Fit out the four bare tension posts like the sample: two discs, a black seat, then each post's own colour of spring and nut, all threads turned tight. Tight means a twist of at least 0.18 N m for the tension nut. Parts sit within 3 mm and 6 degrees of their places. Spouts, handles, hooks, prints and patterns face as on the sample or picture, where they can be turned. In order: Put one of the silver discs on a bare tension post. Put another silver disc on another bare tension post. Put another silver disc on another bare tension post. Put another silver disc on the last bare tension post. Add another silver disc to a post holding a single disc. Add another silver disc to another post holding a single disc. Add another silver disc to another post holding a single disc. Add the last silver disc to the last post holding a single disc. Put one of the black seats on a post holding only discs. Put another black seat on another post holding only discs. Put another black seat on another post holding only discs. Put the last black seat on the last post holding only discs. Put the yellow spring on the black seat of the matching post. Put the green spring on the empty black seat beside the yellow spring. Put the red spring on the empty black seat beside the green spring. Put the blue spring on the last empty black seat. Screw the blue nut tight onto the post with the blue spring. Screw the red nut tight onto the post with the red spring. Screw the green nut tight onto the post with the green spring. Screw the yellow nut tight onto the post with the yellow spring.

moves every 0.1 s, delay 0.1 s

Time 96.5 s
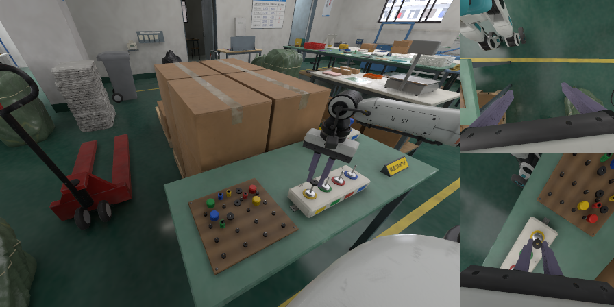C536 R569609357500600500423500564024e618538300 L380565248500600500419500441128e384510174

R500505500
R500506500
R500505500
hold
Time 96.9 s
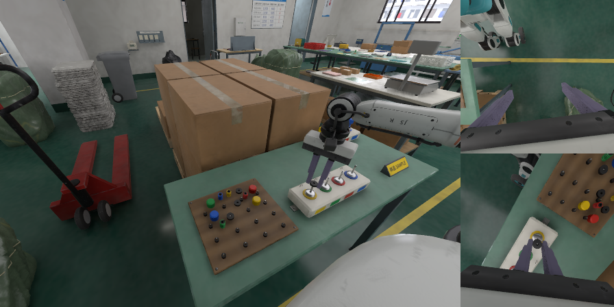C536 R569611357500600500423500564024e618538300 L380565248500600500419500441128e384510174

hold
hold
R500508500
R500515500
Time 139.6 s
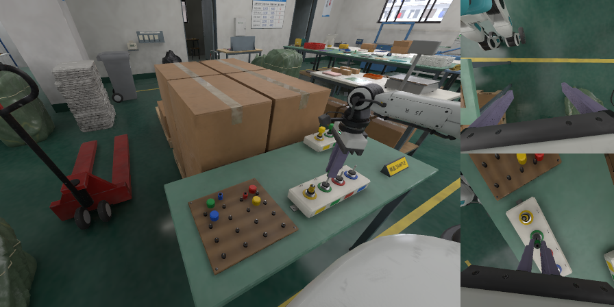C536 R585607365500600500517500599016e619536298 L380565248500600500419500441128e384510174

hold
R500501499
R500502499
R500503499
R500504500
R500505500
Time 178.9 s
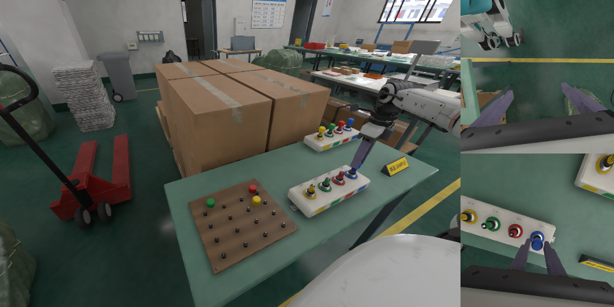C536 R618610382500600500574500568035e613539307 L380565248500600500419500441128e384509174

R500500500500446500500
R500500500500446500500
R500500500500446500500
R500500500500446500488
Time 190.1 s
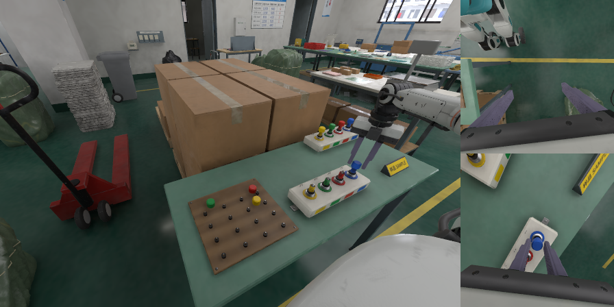C536 R618610382500600500582500443035e612537307 L380565248500600500419500441128e384509174

R500500501501446500500
R500500500501446500500
R500500500500446500500
R500500500500445500500
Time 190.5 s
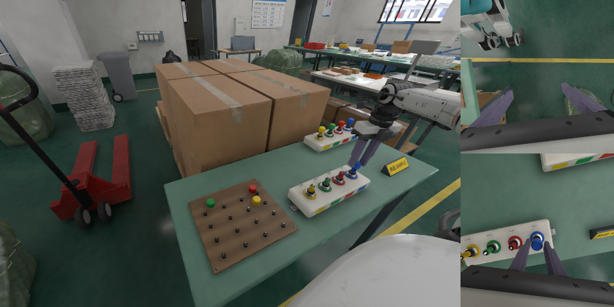C536 R618610382500600500597500522035e613536307 L380565248500600500419500441128e384509174

R500500500500445500500
R500500500500446500500
R500501500500446500500
R500500500500446500500
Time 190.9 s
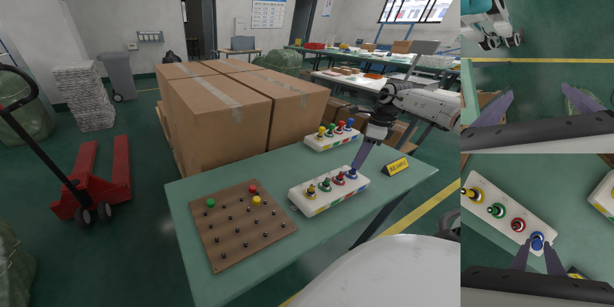C536 R618610382500600500549500587035e612537307 L380565248500600500419500441128e384509174

R500499500500446500500
R500500500500446500500
R500500500500445500481
R500500500500445500500
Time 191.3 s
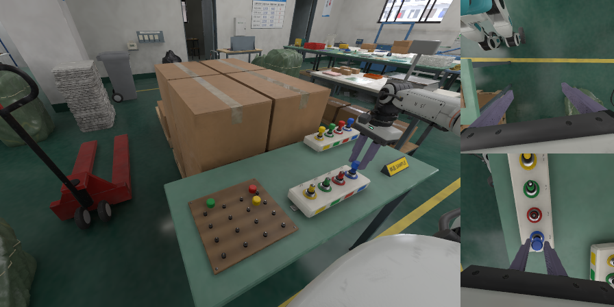C536 R618610382500600500469500595035e612538307 L380565248500600500419500441128e384509174

R500500500500450500500
R500500499500469500500
R500500499500489500500
hold
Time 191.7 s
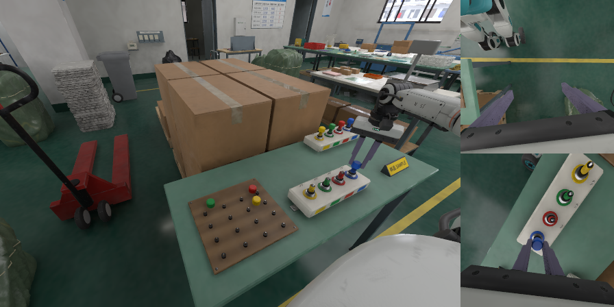C536 R618610382500600500421500561028e612538307 L380565248500600500419500441128e384509174

hold
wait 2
R500500500500523500500
R500500500500545500500
R500500500500552500500
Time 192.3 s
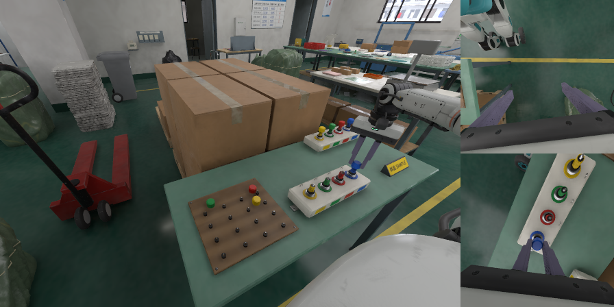C536 R618610382500600500437500578028e612537307 L380565248500600500419500441128e384509174

R500500500500552500500
R500500500500552500500
R500500500500552500500
R500500500500552500500
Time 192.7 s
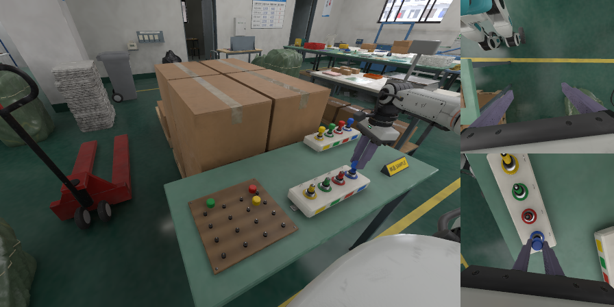C536 R618610382500600500512500599028e612537307 L380565248500600500419500441128e384509174

R500500500500552500500
R500500500500552500500e501503500
R500500501500552500500
R500500501500552500500
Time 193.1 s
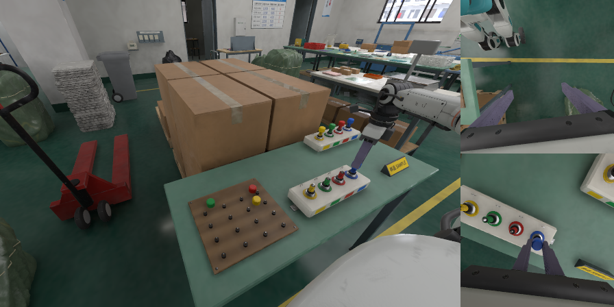C536 R618610382500600500579500561028e613536307 L380565248500600500419500441128e384509174

R500500501500552500500
R500500501500553500500
R500500501500553500500
R501500501501552500500
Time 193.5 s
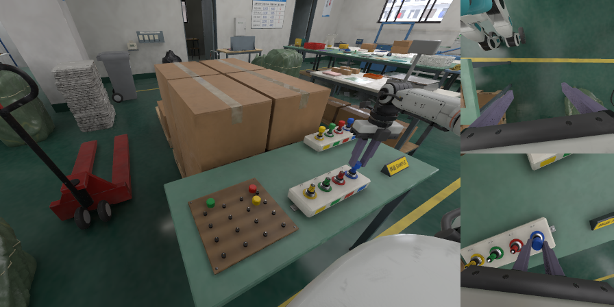C536 R618610382500600499599500486028e612537307 L380565248500600500419500441128e384509174

R501500501501552500500
R501500501500552500500
R501500501500552500500
R501500501500553500500
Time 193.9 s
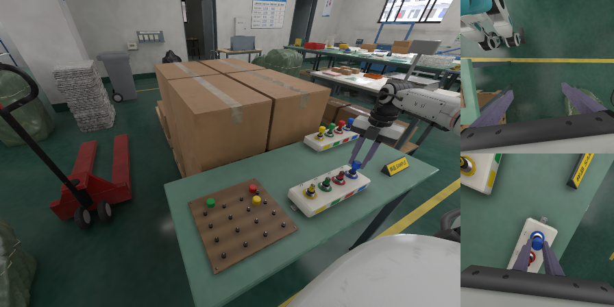C536 R618610382500600500559500419028e612537307 L380565248500600500419500441128e384509174

R501500501500553500500
R501500501500552500500
R501500500500552499500
R500500500500553500500
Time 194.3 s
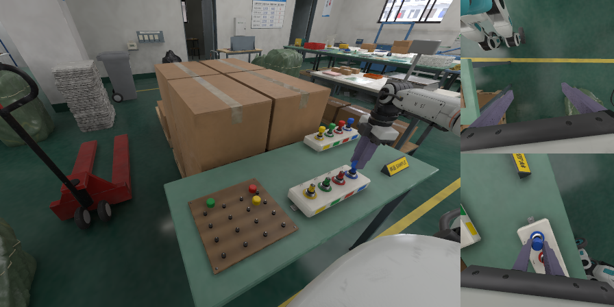C536 R618610382500600500484500401028e612538307 L380565248500600500419500441128e384509174

R500500500500554500500
R500500500500554500500
R500500501500550500500
R500500500500531500500
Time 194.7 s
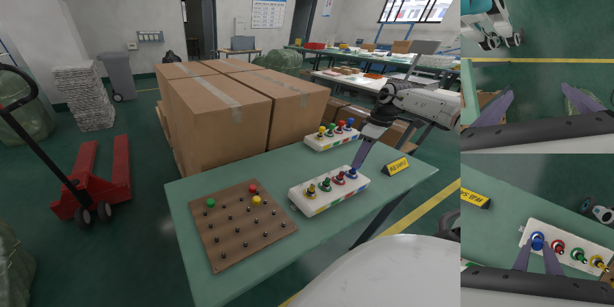C536 R618610382500600500419500442029e612537307 L380565248500600500419500441128e384509174

R501500500
R501500500500503500500
hold
R500500500500503500500
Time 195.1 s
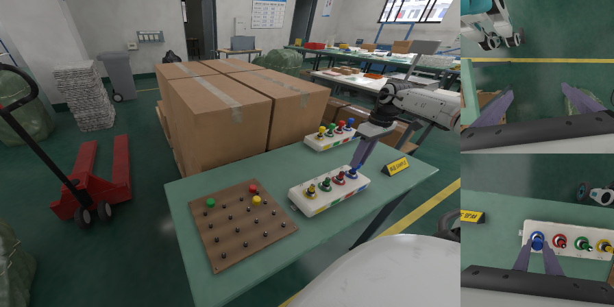C536 R618610382500600500410500457027e612537307 L380565248500600500419500441128e384509174

R500500500500514500500
R501500500500523500500
R501500500500517500500
R500500500500507500500
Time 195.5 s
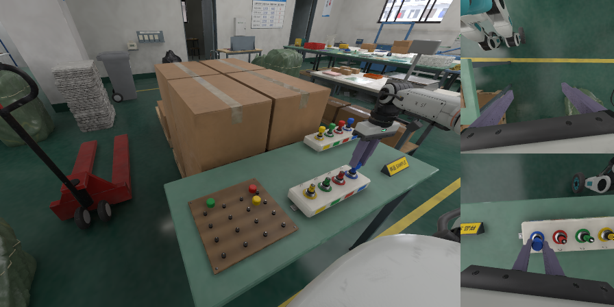C536 R618610382500600500403500476028e612537307 L380565248500600500419500441128e384509174

hold
hold
R501500501500501500510
hold
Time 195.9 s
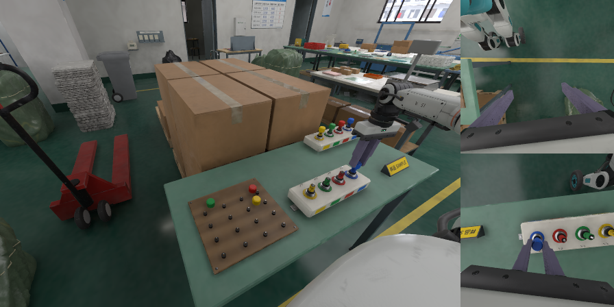C536 R618610382500600500402500479028e612537307 L380565248500600500419500441128e384509174

hold
hold
hold
R499500499
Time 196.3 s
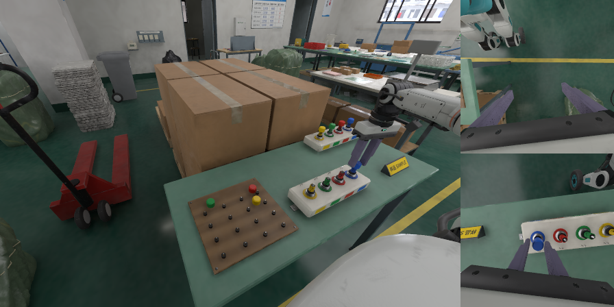C536 R619610382500600500402500480038e612537307 L380565248500600500419500441128e384509174

hold
R500500500
hold
R500498500
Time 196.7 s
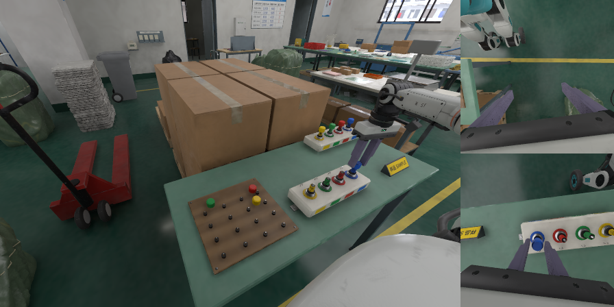C536 R618610382500600500402500480038e612537307 L380565248500600500419500441128e384509174

R499488500500499500500
R497477500500498500500
R488478498500493500500
R477486497500487500500e502490496
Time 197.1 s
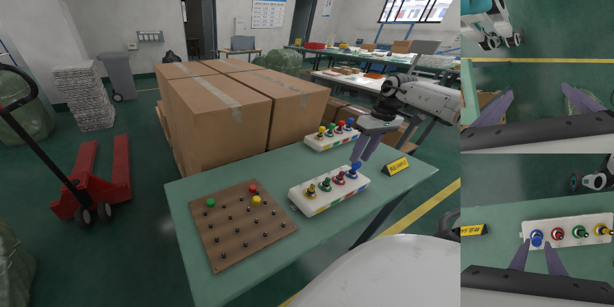C536 R617604382500600500403500477038e612536307 L380565248500600500419500441128e384509174

R464496496500484500500e502493496
R454504494500483500500e502497497
R450508493500484500500e500502501
R450509494500484501500
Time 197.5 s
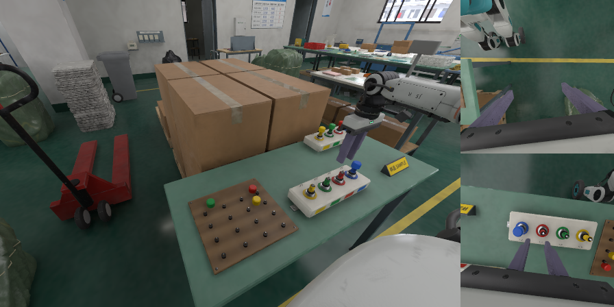C536 R600603379501600500411501454038e613533305 L380565248500600500419500442128e384510174

R450509494500484501500
R450509494500484500500
R450510494499484500500
R450511494499484501500
